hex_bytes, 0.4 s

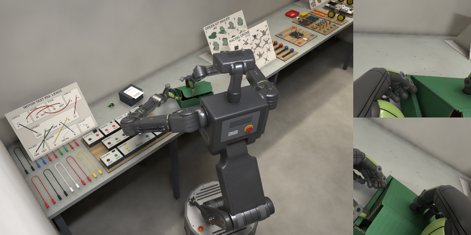R 48 1233 1530, 0 100 1, -34 0 94, 69, tips 15 7 125, 21 89 125, 4 92 125, -12 90 121, -27 92 108. L -40 1291 1540, 75 58 31, 41 -3 -91, 59, tips 22 -13 125, 25 -86 125, 4 -87 125, -12 -88 122, -27 -88 109. Base. Camera 2212, -2 69 72, 100 3 0

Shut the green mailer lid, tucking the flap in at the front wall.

7FD8858A55E78087FD5BC7FE8038068007F37FE8007E87FF8007AF8007FF7C480E8038067FF80080080052B80080F801800800800800800800800800800800800800800800800
